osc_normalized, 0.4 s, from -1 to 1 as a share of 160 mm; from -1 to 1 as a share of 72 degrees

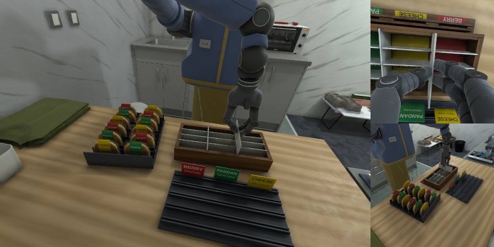R 599 207 122, -8 7 -99, -20 98 8, 0, tips 0 -10 176, 15 9 178, -15 9 178. Base. Camera 1167 160 503, -79 -23 -57, -31 95 5

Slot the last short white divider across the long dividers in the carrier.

[-0.024, 0.001, -0.126, 0.007, -0.041, 0.001, 1.00, 0.000, 0.000, 0.000, 0.000, 0.000, 0.000, 0.000, 0.000, 0.000, 0.000, 0.000, 0.000]
